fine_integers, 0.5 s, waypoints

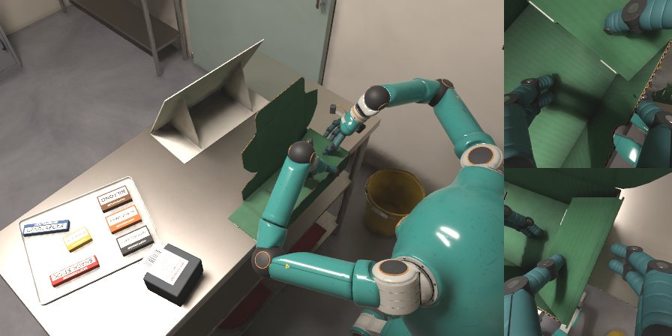R 515 -113 69, 37 32 -87, 45 -88 -13, 58, tips 0 -39 146, 12 37 147, -12 35 147. L 472 -9 37, 0 -49 -87, -81 -51 29, 91, tips 0 56 145, 12 -51 147, -12 -53 144. Base. Camera 63 755 1158, 41 -45 -79, -74 -67 0
51468,-11294,6940,-27592,-6156,-6449,5839,0,-3946,14577,1151,3672,14715,-1152,3535,14676,47209,-874,3736,23741,-12208,3161,9110,0,5624,14513,1152,-5096,14662,-1152,-5295,14438,0,0,0

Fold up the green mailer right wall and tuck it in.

49583,-10861,6704,-30254,-2283,-4620,4246,0,-2976,14470,1151,2788,14611,-1151,2707,14580,47097,-978,2592,23656,-11718,2673,8756,0,5291,14548,1151,-5075,14657,-1152,-5096,14669,4,6,1
